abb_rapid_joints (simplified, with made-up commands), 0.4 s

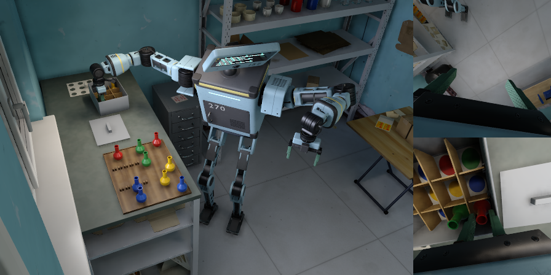R joints 113 116 -97 78 91 -83 2, 155 -777 89, 0 -1 -100, 64 77 -1, 30. L joints 20 111 12 112 113 -90 25, 378 456 262, 0 0 -100, 0 100 0, 110. Torso joints 440. Base. Camera 1674 485 1376, -72 -27 -64, -38 93 3
T_ROB_R: MoveAbsJ [112.9,116.2,-96.8,78.4,90.9,-83.3,2.2], v10, fine, tool0;
T_ROB_R: g_MoveTo 30.3;
T_ROB_L: MoveAbsJ [20.3,110.9,11.8,112.4,112.7,-90.2,25.0], v10, fine, tool0;
T_ROB_L: g_MoveTo 110.0;
Set_torso [439.9];
Set_base [0.0,0.0,0.0];

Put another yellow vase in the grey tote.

T_ROB_R: MoveAbsJ [110.9,116.8,-89.0,79.5,90.5,-89.2,2.8], v100, fine, tool0;
Set_base [0.1,0.0,0.0];
